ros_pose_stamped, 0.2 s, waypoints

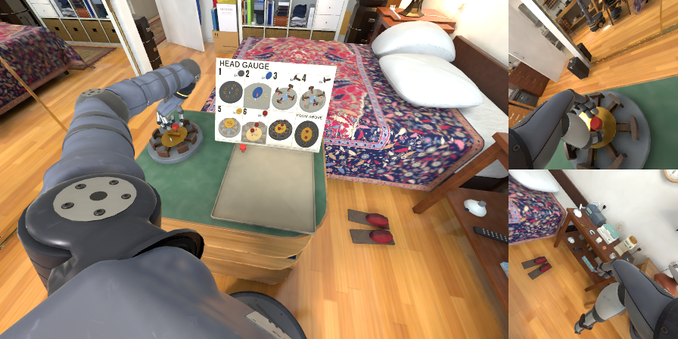R 539 -212 294, 0 0 -100, 80 -60 0, 96, tips 15 -12 123, 21 106 124, 4 106 125, -13 107 122, -28 104 102. L 394 695 70, 1 0 -100, 86 -51 0, 31, tips 15 -24 125, 24 -69 125, 6 -70 126, -10 -41 66, -21 -40 59. Base. Camera 109 49 554, 49 41 -77, 64 -77 0
right_pose: {position: {x: 0.5393, y: -0.2116, z: 0.2938}, orientation: {x: -0.895, y: -0.445, z: 0.002, w: 0.001}}
right_gripper: {position: 0.0960}
right_thumb: {thumb_x: 0.0149, thumb_y: -0.0120, thumb_z: 0.1231}
right_index: {index_x: 0.0211, index_y: 0.1057, index_z: 0.1242}
right_middle: {middle_x: 0.0039, middle_y: 0.1063, middle_z: 0.1253}
right_ring: {ring_x: -0.0125, ring_y: 0.1067, ring_z: 0.1216}
right_little: {little_x: -0.0282, little_y: 0.1044, little_z: 0.1022}
left_pose: {position: {x: 0.3936, y: 0.6951, z: 0.0702}, orientation: {x: 0.869, y: 0.496, z: 0.002, w: 0.002}}
left_gripper: {position: 0.0306}
left_thumb: {thumb_x: 0.0151, thumb_y: -0.0241, thumb_z: 0.1247}
left_index: {index_x: 0.0235, index_y: -0.0694, index_z: 0.1255}
left_middle: {middle_x: 0.0063, middle_y: -0.0699, middle_z: 0.1258}
left_ring: {ring_x: -0.0102, ring_y: -0.0405, ring_z: 0.0659}
left_little: {little_x: -0.0212, little_y: -0.0395, little_z: 0.0592}
base: {forward: 0.0000, left: 0.0000, turn_left: 0.000}

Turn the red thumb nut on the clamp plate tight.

right_pose: {position: {x: 0.5394, y: -0.2115, z: 0.2939}, orientation: {x: -0.895, y: -0.445, z: 0.002, w: 0.001}}
left_pose: {position: {x: 0.3935, y: 0.6938, z: 0.0700}, orientation: {x: 0.761, y: 0.649, z: -0.002, w: 0.002}}
left_gripper: {position: 0.0300}
left_thumb: {thumb_x: 0.0147, thumb_y: -0.0235, thumb_z: 0.1247}
left_middle: {middle_x: 0.0063, middle_y: -0.0699, middle_z: 0.1259}
left_ring: {ring_x: -0.0103, ring_y: -0.0405, ring_z: 0.0656}
left_little: {little_x: -0.0209, little_y: -0.0396, little_z: 0.0592}
